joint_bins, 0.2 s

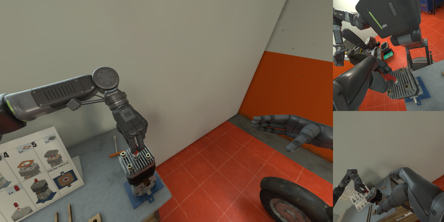R joints 25 127 -62 118 33 60 137, 279 -353 370, 1 98 -17, 100 -2 -6, 96, tips 15 -12 123, 21 106 124, 4 106 125, -13 107 122, -28 104 102. L joints 98 30 -89 93 137 -87 -79, 349 54 293, -5 -2 -100, 80 60 -5, 10, tips 15 -33 124, 25 -57 125, 6 -60 125, -10 -43 55, -22 -42 50. Torso joints 383. Base. Camera 76 -15 639, 79 -12 -61, -15 -99 0

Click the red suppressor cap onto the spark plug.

128 128 128 128 128 128 128 255 128 128 128 128 128 128 128 128 128 128 128 128 128 128 128 130 128 130 127 129 126 130 1 128 128 128 128 128 128 128 128 128 128 128 128 128 128 128 128 128 128 128
